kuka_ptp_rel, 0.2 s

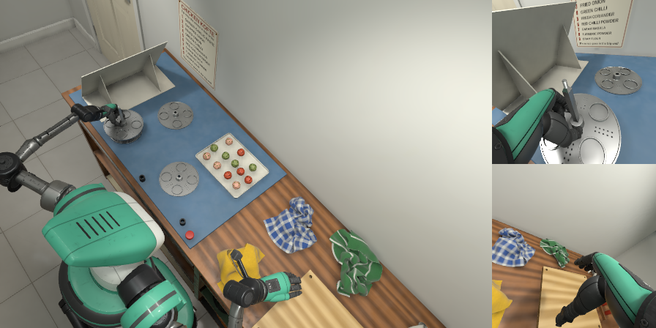R joints 107 98 -49 134 -101 98 -127, 378 -387 304, 21 -11 -97, 88 -41 24, 96, tips 15 -12 123, 21 106 124, 4 106 125, -13 107 122, -28 104 102. L joints 94 122 -88 108 91 -42 40, 388 592 85, 31 -31 -90, -71 -70 0, 12, tips 14 -28 124, 15 -65 125, 7 -45 62, -10 -43 56, -22 -42 51. Torso joints 204. Base. Camera 67 -382 1354, 42 31 -85, 74 -66 13

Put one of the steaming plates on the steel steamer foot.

L: PTP_REL {A1 1.11, A2 -0.53, A3 -0.81, A4 -1.73, A5 3.97, A6 -0.49, A7 -6.26}
L: GRIP(0.0)
